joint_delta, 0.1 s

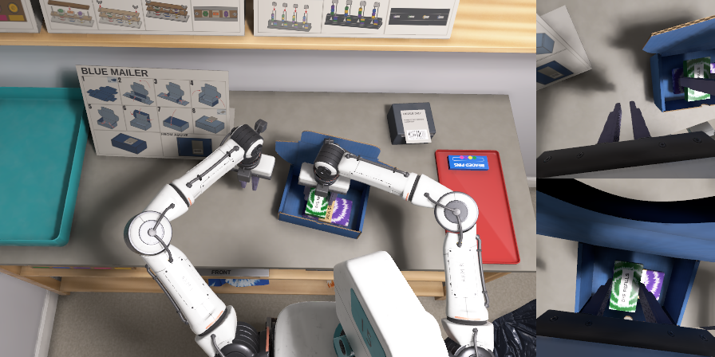R joints 109 -1 -109 70 115 -80 78, 480 46 867, -1 -1 -100, -20 -98 1, 57. L joints 125 41 -123 92 116 -82 29, 492 246 921, 0 0 -100, -21 -98 0, 20. Torso joints 257. Base. Camera 8 183 2127, 39 1 -92, 4 -100 1

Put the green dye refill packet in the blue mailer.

R474503486513477529510490 L500501500501500500500500 B500500500
